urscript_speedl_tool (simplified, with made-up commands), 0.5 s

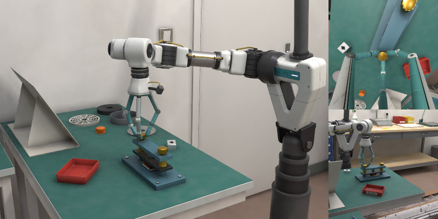R -82 496 1306, 0 100 -1, -91 0 -42, 25, tips 0 -20 199, 15 10 199, -17 9 199. Camera 607, 0 30 95, 100 1 0

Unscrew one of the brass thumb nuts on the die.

speedl(in_tool([-0.001, 0.000, 0.000, 0.00, 0.00, -0.62]), a=5)
rq_move(240)
set_thumb([0.000, 0.000, 0.000])
set_index([0.000, 0.000, 0.000])
set_middle([0.000, 0.000, 0.000])
